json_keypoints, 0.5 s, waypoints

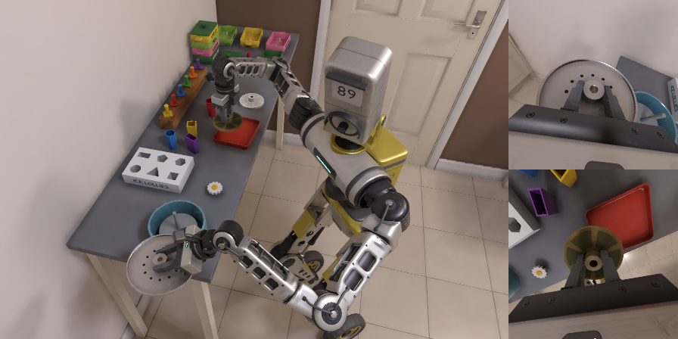R 247 -430 153, 0 0 -100, -81 -59 0, 28. L 625 63 180, 77 -36 -53, -42 -91 0, 35. Base. Camera 613 613 1044, -28 -62 -73, -91 42 0
{"right": {"points": [247.1, -429.8, 272.7, 266.8, -415.4, 152.8, 227.7, -443.7, 152.7]}, "left": {"points": [532.7, 106.4, 243.4, 613.5, 38.3, 180.1, 636.7, 88.4, 179.8]}, "base": [0.0, 0.0, 0.000]}

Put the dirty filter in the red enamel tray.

{"right": {"points": [178.2, -503.1, 242.4, 196.9, -489.4, 122.5, 159.7, -516.2, 122.4]}, "left": {"points": [532.1, 106.3, 244.3, 615.0, 42.7, 181.1, 634.0, 83.8, 180.9]}, "base": [-0.1, 0.0, 0.000]}
